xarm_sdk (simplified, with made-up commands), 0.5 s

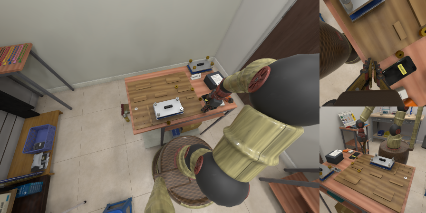R 330 -215 41, 4 8 -100, 90 -43 0, 2. Camera 37 176 763, 46 -10 -88, -21 -98 0
arm.set_servo_cartesian([329.8, -215.3, 40.8, 179.9, -5.4, 64.4])
arm.set_gripper_position(13)

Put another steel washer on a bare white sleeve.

arm.set_servo_cartesian([318.5, -231.2, 44.0, 179.9, -0.3, 69.9])
arm.set_gripper_position(185)
